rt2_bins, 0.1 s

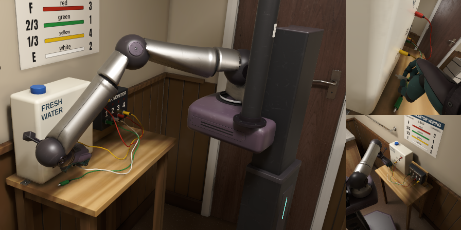R 423 386 842, 40 -22 -89, 19 -93 31, 0, tips 18 36 106, 18 58 108, 7 45 63, -10 43 56, -22 42 51. Base. Camera -423 996 1420, 56 -75 -35, -78 -62 8

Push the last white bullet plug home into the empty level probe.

0 131 129 128 128 128 128 255 128 128 128 128 128 128 128 128 128 128 128 128 128 128 128 128 128 128
